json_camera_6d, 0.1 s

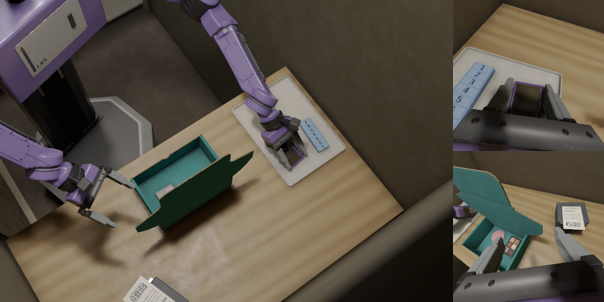R -258 129 1316, 72 48 50, -35 87 -34, 94. L 201 19 1606, 49 76 42, -74 62 -26, 56. Base. Camera 1527, 4 -35 -94
{"right": {"position": [-0.258, 0.129, 1.316], "rotation": [0.603, -0.063, -0.795, -0.352, 0.874, -0.336], "gripper": 0.094}, "left": {"position": [0.201, 0.019, 1.606], "rotation": [0.462, 0.185, -0.868, -0.738, 0.623, -0.260], "gripper": 0.056}, "base": [0.000, 0.000, 0.000]}

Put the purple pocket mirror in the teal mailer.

{"right": {"position": [-0.258, 0.129, 1.317], "rotation": [0.603, -0.063, -0.795, -0.352, 0.874, -0.336], "gripper": 0.094}, "left": {"position": [0.201, 0.019, 1.607], "rotation": [0.463, 0.187, -0.866, -0.737, 0.624, -0.259], "gripper": 0.053}, "base": [0.000, 0.000, 0.001]}
